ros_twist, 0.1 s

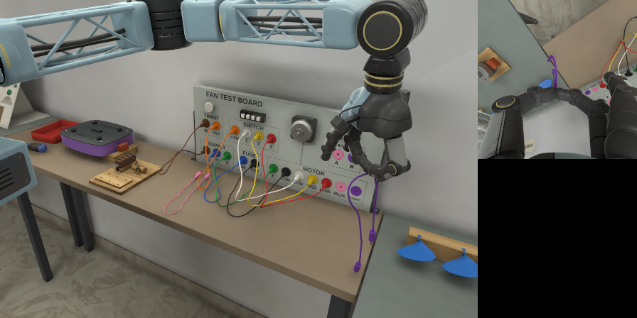R 470 -637 284, 18 -6 -98, 69 72 8, 0, tips 0 -13 159, 30 95 177, 0 5 162, -30 94 176. Camera -171 -590 601, 84 29 -45, 34 -94 2

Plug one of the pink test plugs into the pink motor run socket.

twist: {linear: {x: 0.024, y: 0.082, z: -0.071}, angular: {x: 0.00, y: -0.02, z: -0.41}}
gripper: {position: 0.000}
thumb: {thumb_x: 0.000, thumb_y: 0.020, thumb_z: -0.010}
index: {index_x: 0.000, index_y: 0.000, index_z: 0.000}
middle: {middle_x: 0.000, middle_y: -0.030, middle_z: -0.030}
ring: {ring_x: 0.000, ring_y: 0.000, ring_z: 0.000}
